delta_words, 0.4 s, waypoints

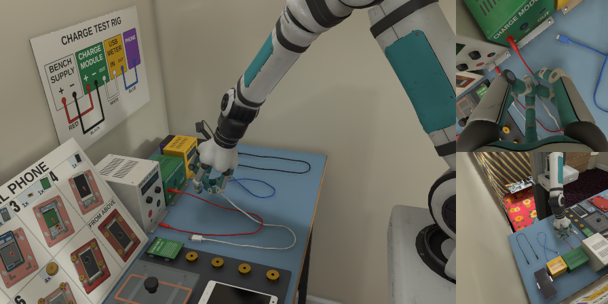R -83 570 827, -39 92 10, 87 40 -28, 0, tips 0 0 128, 19 -6 148, 10 8 132, -9 7 131, -19 -6 147. Base. Camera 647, -2 50 87, 100 4 0

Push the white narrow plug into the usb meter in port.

R right 22 down 9 away 81 tipaway 2 cw 2 tipleft 8 close 1t500502498i498501500m494496495r507496495l502501499 B500500500
